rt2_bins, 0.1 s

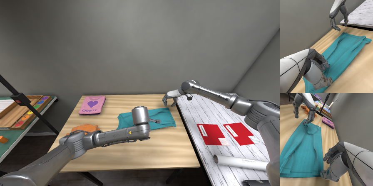R 688 -253 83, 0 0 -100, 34 94 0, 30, tips 15 27 134, 25 74 135, 7 74 135, -11 75 131. L 518 -38 84, -9 1 -100, -99 9 9, 31, tips 15 -27 134, 25 -74 135, 6 -74 135, -12 -75 131. Base. Camera 141 -4 676, 76 -2 -65, -3 -100 0

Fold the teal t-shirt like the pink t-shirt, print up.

0 128 128 128 128 128 129 181 128 128 128 128 128 128 128 128 128 128 128 128 128 126 129 128 128 124 178 128 128 128 128 128 128 128 128 128 128 128 128 128 128 128
